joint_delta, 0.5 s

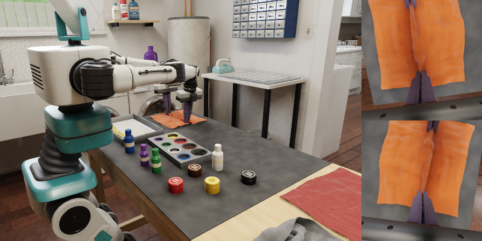R joints 87 -8 -99 34 -77 75 -48, 593 51 16, 1 19 -98, 100 -4 0, 2. L joints 88 29 -98 57 -81 80 -67, 601 232 15, -1 -10 -99, -100 5 0, 2. Torso joints 322. Base. Camera -216 -977 448, 57 76 -31, 79 -61 -3

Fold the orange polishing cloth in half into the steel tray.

R545506518512514543516498 L543507513515511548511503 B500500500
